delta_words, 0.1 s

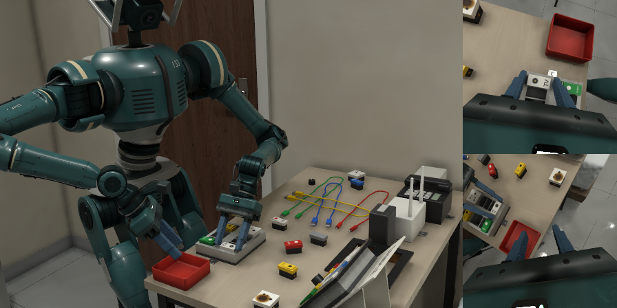R -159 563 1047, 57 82 5, 7 1 -100, 50. L -44 641 1196, -34 80 -50, -83 0 56, 53. Base. Camera 691, -2 32 95, 100 6 0

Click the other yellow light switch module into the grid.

R right 0 L right 0 B500500500
